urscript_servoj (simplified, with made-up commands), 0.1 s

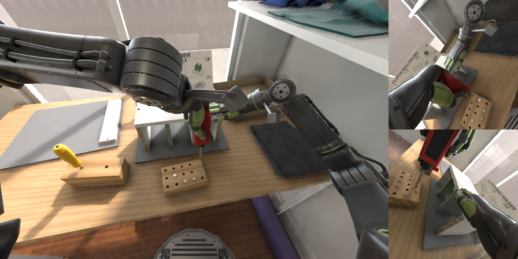R joints 52 39 -38 101 90 -74 -32, 480 -102 137, 8 23 -97, 22 95 24, 30, tips 55 104 74, 27 143 97, 4 154 101, -18 144 99, -40 123 85. L joints 117 26 -88 126 80 -79 83, 361 -11 249, 1 -4 -100, -93 38 -2, 29, tips 37 -25 123, 19 -73 126, 4 -66 125, -12 -60 121, -28 -64 109. Torso joints 358. Base. Head 0 47. Camera 98 0 526, 68 0 -73, 0 -100 0
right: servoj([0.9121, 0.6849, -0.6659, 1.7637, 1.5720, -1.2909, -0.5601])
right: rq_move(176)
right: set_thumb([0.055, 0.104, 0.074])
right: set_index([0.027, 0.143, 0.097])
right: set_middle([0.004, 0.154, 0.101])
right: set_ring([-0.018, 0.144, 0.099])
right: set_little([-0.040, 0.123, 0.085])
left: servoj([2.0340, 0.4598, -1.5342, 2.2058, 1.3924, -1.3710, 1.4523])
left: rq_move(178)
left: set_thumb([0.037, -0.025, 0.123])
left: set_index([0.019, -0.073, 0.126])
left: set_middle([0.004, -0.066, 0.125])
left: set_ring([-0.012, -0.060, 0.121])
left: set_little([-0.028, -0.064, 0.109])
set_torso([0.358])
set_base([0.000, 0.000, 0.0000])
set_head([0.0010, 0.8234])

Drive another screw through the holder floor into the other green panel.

right: servoj([0.9450, 0.6650, -0.7331, 1.7350, 1.5205, -1.3616, -0.5297])
right: rq_move(215)
right: set_index([0.027, 0.133, 0.107])
right: set_middle([0.006, 0.125, 0.124])
right: set_ring([-0.018, 0.142, 0.100])
left: servoj([1.9992, 0.4556, -1.5528, 2.2503, 1.3400, -1.3491, 1.4788])
left: rq_move(217)
left: set_thumb([0.032, -0.057, 0.111])
left: set_index([0.020, -0.051, 0.120])
left: set_middle([0.004, -0.058, 0.121])
left: set_little([-0.027, -0.064, 0.109])
set_base([0.000, 0.000, 0.0001])
set_head([-0.0015, 0.8220])
